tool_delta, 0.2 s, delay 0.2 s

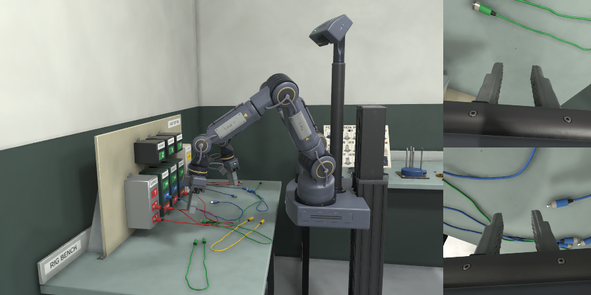R 48 467 1761, 20 97 10, -47 1 88, 34. L -113 411 1216, -21 98 -5, 23 0 -97, 34. Base. Camera 574, 0 16 99, 100 2 0

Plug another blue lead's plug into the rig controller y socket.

R507527497482498430500 L500500500 B500500500
